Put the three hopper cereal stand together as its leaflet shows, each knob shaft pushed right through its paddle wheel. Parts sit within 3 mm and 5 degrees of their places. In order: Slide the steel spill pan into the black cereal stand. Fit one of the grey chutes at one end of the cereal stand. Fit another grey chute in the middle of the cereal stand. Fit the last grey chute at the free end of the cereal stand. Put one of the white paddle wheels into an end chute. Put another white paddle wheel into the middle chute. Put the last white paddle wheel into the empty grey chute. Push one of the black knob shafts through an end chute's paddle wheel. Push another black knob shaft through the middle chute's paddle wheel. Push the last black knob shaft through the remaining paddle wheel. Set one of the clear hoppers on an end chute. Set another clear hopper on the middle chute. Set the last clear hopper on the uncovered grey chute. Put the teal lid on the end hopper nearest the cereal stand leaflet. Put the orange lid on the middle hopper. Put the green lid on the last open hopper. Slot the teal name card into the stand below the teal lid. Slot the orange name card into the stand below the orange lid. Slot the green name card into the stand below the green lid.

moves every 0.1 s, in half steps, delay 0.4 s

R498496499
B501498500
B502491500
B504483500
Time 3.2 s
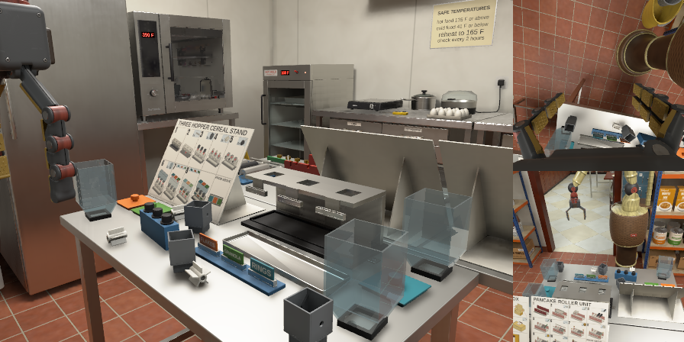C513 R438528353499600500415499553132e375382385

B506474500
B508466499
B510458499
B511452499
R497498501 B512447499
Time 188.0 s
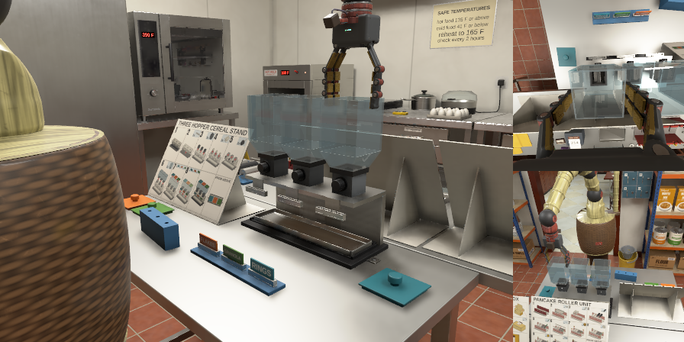C513 R553517479498600499433499574099e474403426

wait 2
R496486499
R496472499
R496454499
R496446492500500500460
R505448474501502498460
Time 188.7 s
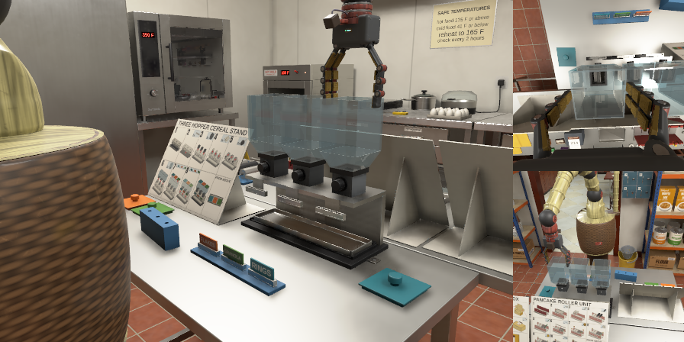C513 R553518479498600499433499574109e474403426

R513460449500502500460
R521478420500502500500
R529490402498502499500
R533500391498502499460
R532506393498504499460
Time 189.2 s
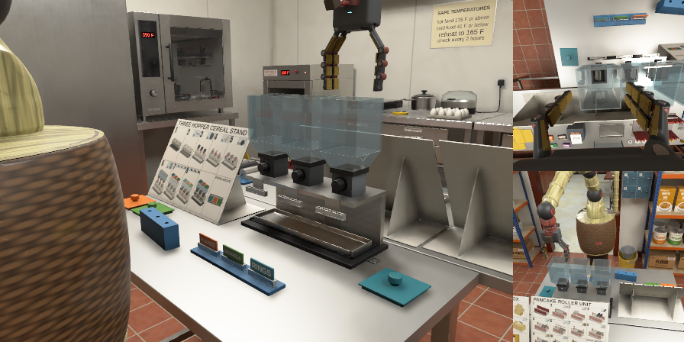C513 R553508477499600500433499575109e471399424

R525526407500504500460
R519550426498502499467
R510580453
R507600473
R501610485
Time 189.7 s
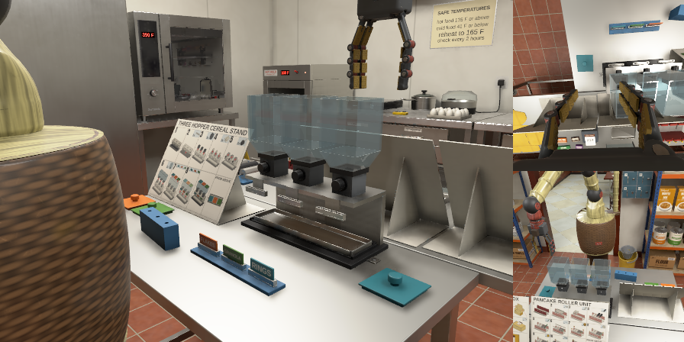C513 R561506452499600500435499576082e473396412

R500610487
R500610487
R501610485501502498500
R500610487
R502610488
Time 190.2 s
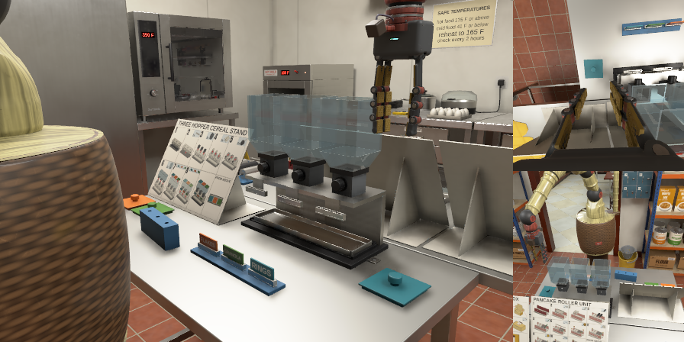C513 R565528441498600499436499577049e481404410

R499612489
R501612490
R501610490
R500604487
R499580489
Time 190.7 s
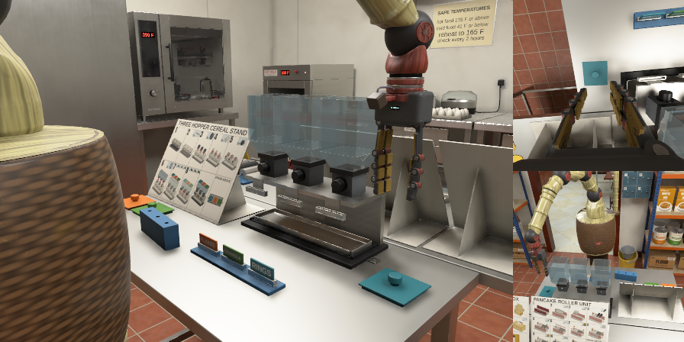C513 R566558437498600499436499577049e491420411

R500552494
R499524497
hold
hold
hold
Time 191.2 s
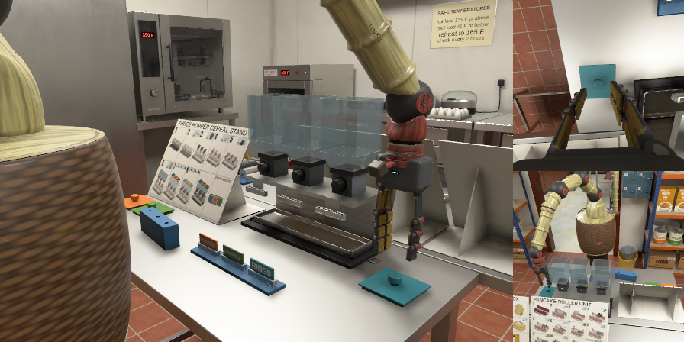C513 R567585434498600499436499577049e499439412

hold
hold
R497496501
R497496501
hold
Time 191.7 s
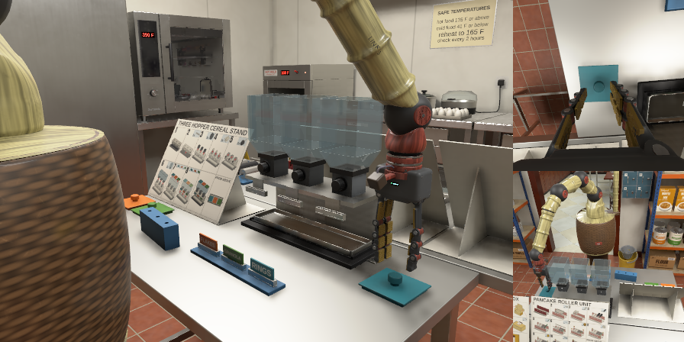C513 R567589434499600499436500577049e500442412

hold
R498502499
R496510499503500499492
R494520498
R494526498
R496528499500500500500
R498528499
R498520499
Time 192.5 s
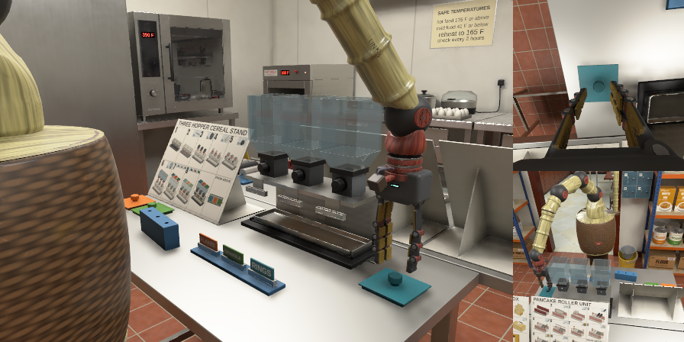C513 R567590434499600500436500577049e500443412

R496512499
hold
Re497520503
R497496501500500500475
hold
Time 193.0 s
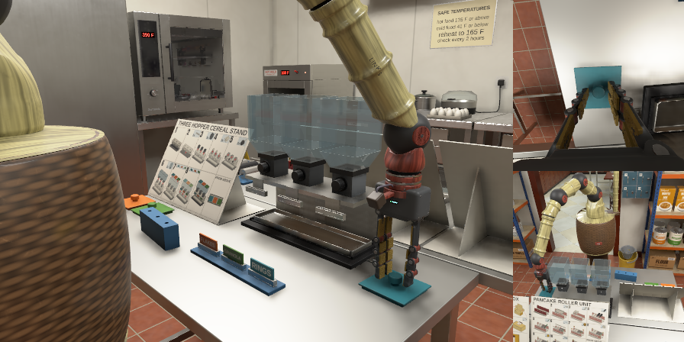C513 R567598434498600500436499577041e502449412

hold
hold
hold
hold
hold
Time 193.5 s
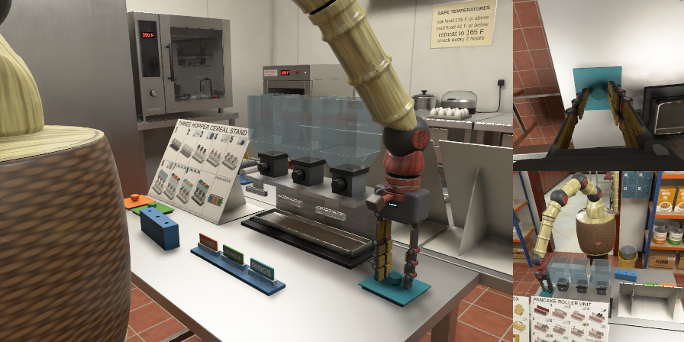C513 R567599434498600500436499577041e501450412

hold
hold
hold
R496484499
R496468499
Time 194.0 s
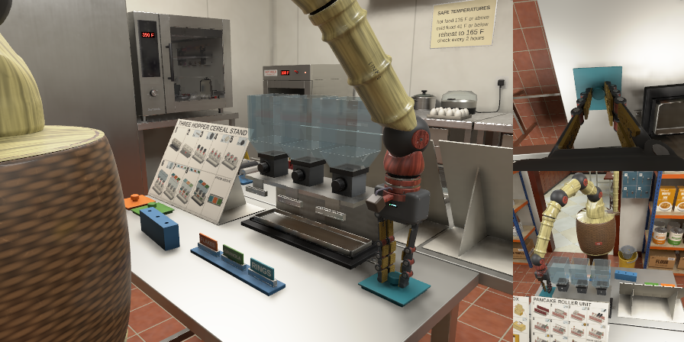C513 R567599434498600500436499577026e501450412

R497440503
R492416506
R490396511
R487388513500500500500
R489386515
R489386515
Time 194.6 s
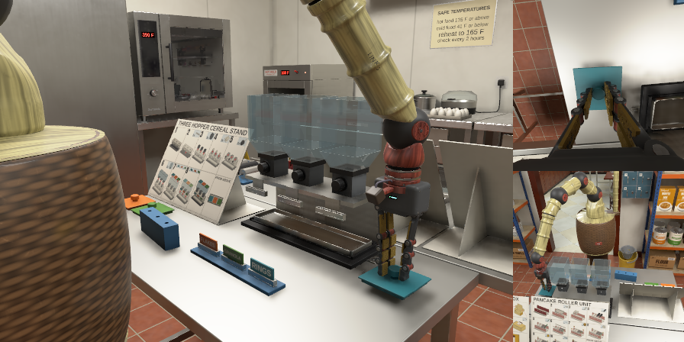C513 R566593434499600500436499577025e500445412

R489386513
R489384513
R489384515
R489384515
R489386515
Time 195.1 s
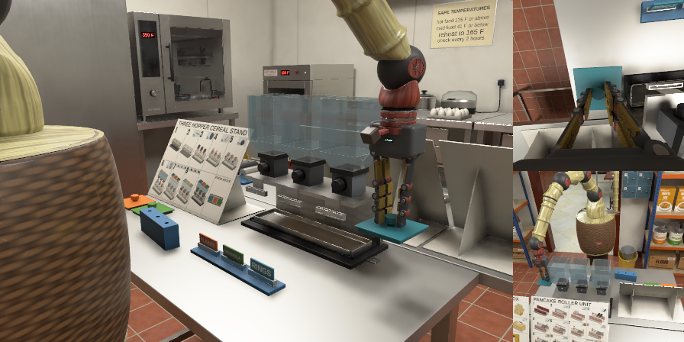C513 R564566438500600500436500577025e491424412

R489384515e467456497
R489384515e467458497
R487384513e472460497
R489384515e471460499
R485392520502498501500e474468502
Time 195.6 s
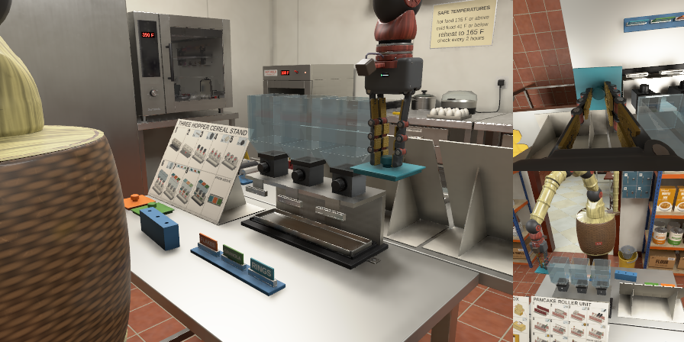C513 R562537442500600500436500577025e481407411

R474416538
R463444559
R450472580500498500500
R444486591
R439494593503498499500
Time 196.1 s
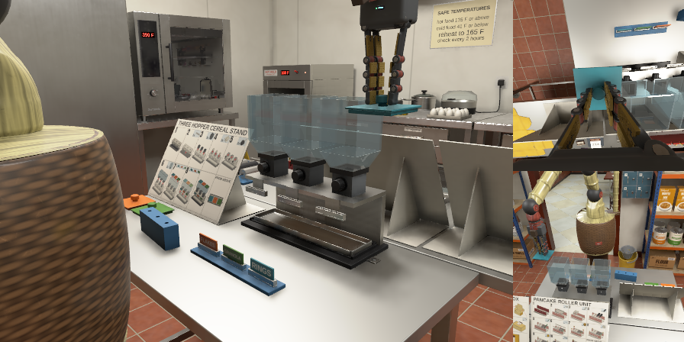C513 R559509446500600501436499577025e471394409

R439494593504498499500
R437494593
R439492593504498501500
R438494595
R440496596504498501500
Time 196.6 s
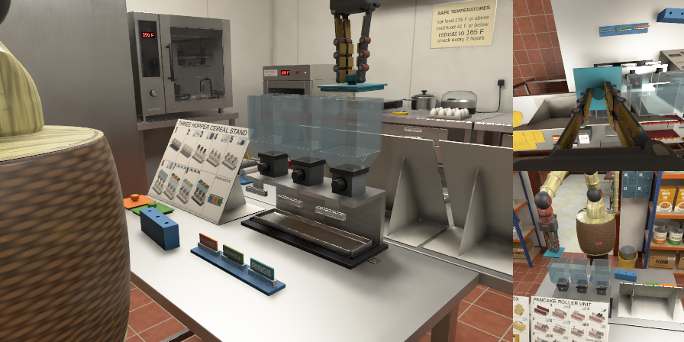C513 R547501466500600501435500576025e463391416

R438496595504498501500
R439496593504498499500
R439494593504498499500
R439494593
R442496590
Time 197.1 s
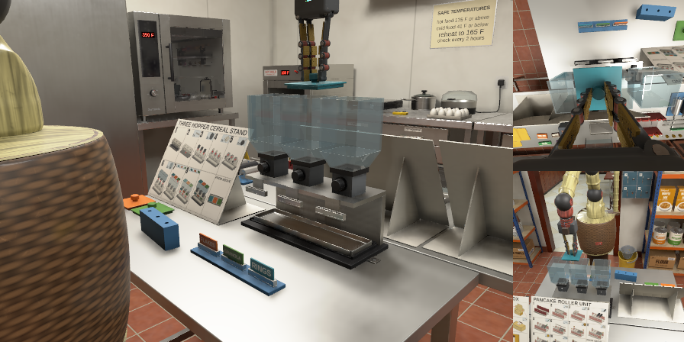C513 R532501491500600503434498575025e458391426

R446498583504500501500
R460502562
R475502536
R490500511
R498496499
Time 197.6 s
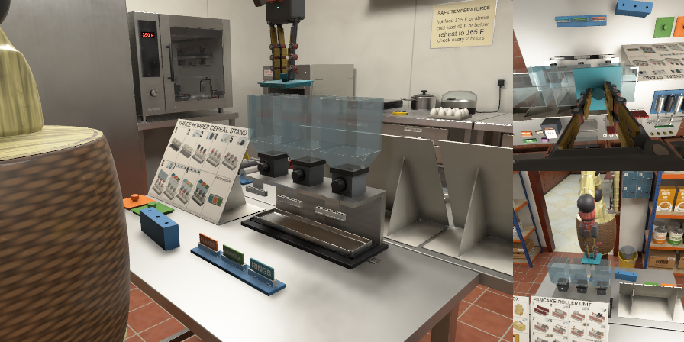C513 R517501516500600504433497574025e453394437

hold
hold
hold
hold
R501496496
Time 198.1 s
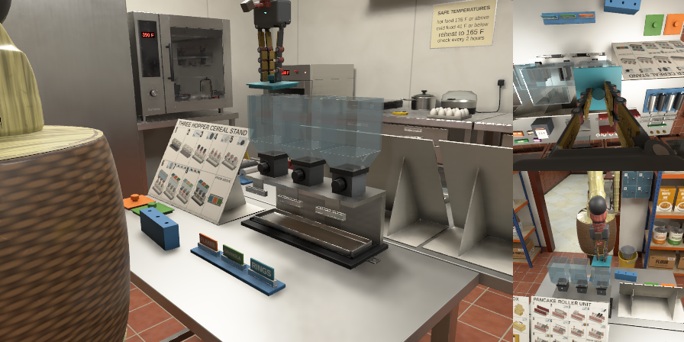C513 R510502526500600506433496574025e451396442

R502496494
hold
hold
hold
hold
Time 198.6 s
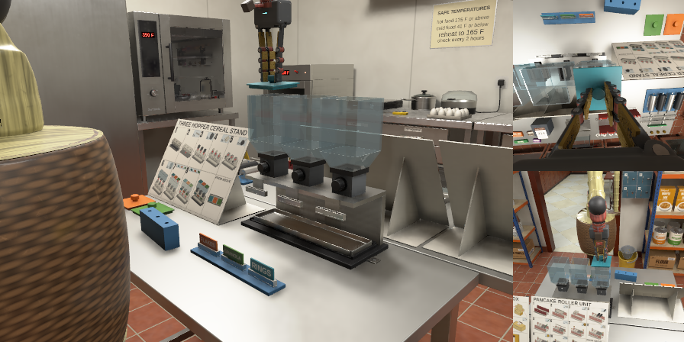C513 R511502526500600506433496574025e451396442

R499500497499498502500
R499502496
R501506496499498502500
R499508496
R499510496
R499508497
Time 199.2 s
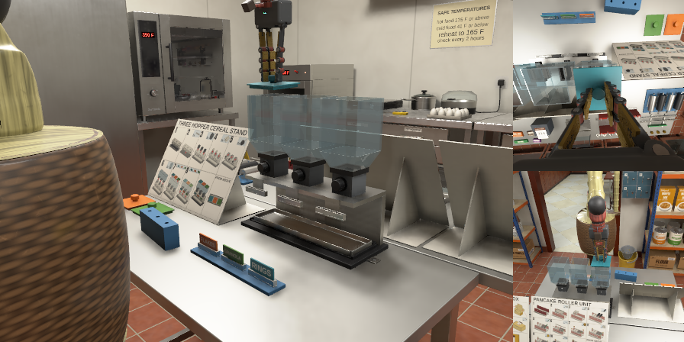C513 R511502526499600506432495574025e452396442

R499506497
R499506496
R499504491
R499500489
R500498494496500501500
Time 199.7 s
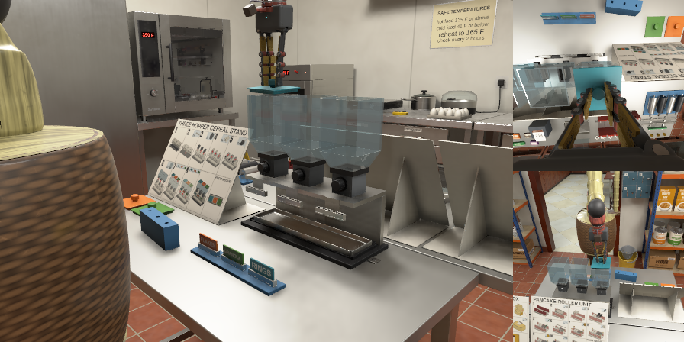C513 R511505525498600505432495573025e452398443

R501500498492500499500
R500504500492500499500
R498506499494500500500
R497504497
R499500497
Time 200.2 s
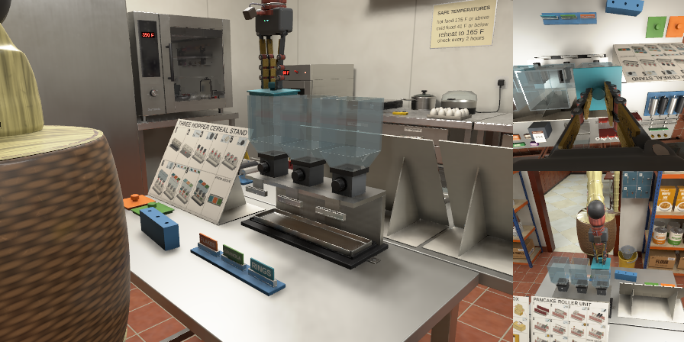C513 R511507524498600504432496573025e453398443

R499498497
hold
R499498497
hold
hold
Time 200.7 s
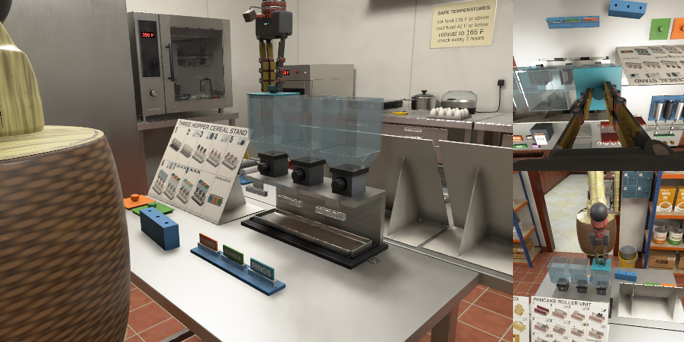C513 R511509525498600499432499573025e453400446

hold
R499498496499500502516
hold
hold
hold
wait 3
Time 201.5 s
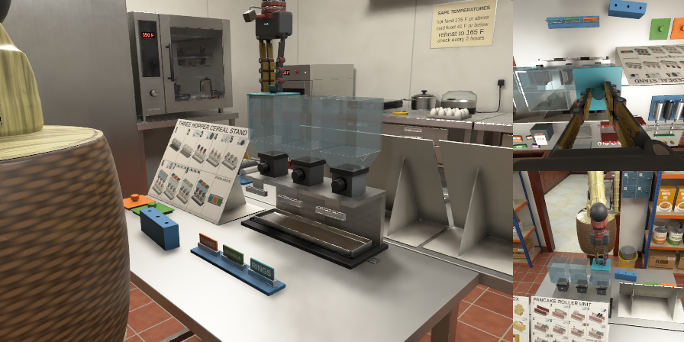C513 R511509525498600499432499573025e454401446

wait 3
R499486497
R499474497501498498500
R494458500
R482450502500494500508
R457458515500484500500
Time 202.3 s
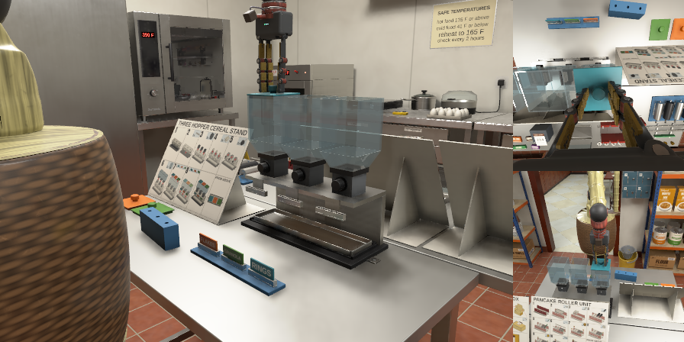C513 R511509525498600499432499573042e454401446

R432476527500474500500
R411496537500466500500
R401510542500462500500
R400530540500460500500
R406544540502462501500
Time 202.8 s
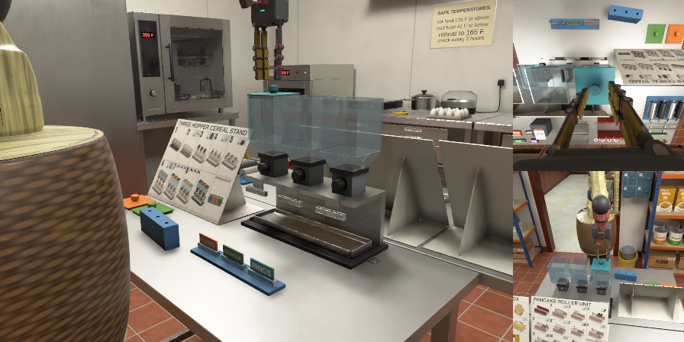C513 R507500527498600499428499569042e450397444

R414556534502466501500
R419566532501468503500
R422572531501468503500
R421572532502468501500
R422572531502470501500
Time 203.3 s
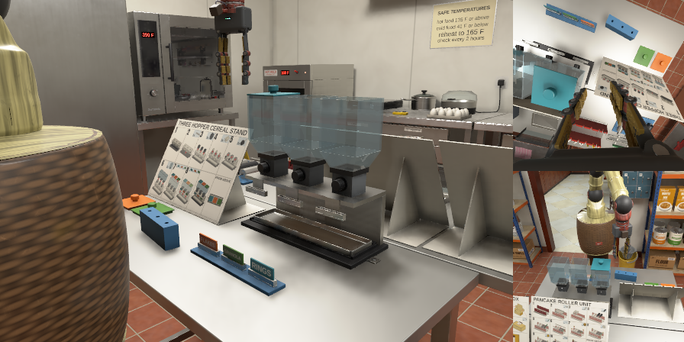C513 R482505538500600499409500542050e440397450

R422572531502470501500
R422572531502468501500
R422572531502468501500
R423572533504470501500
R422572531504470501500
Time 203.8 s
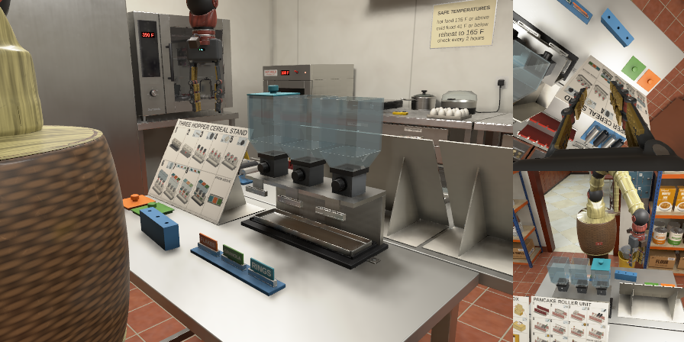C513 R461524547499600498401500514050e432405459

R422572531502470501500
R422572531502470501500
R421572532501470503500
R422572531501470503500
R423572533504470501500
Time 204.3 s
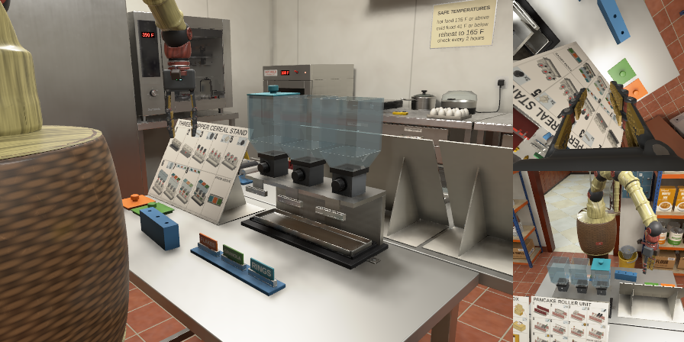C513 R441544556499600499401499486050e424416469

R424572531504470501500
R424570531504470501500
R422570531502472501500
R423570533502472501500
R428566531504474501500
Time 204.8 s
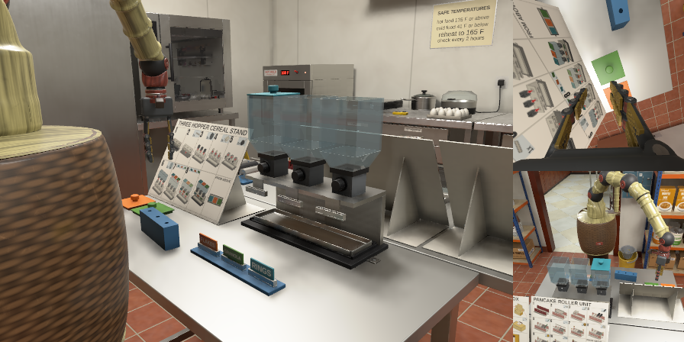C513 R420564565499600498409498459050e414433480

R444552523504478501500
R461532514504486501500
R484512505502494501500
R496498499502498501500
R501494498
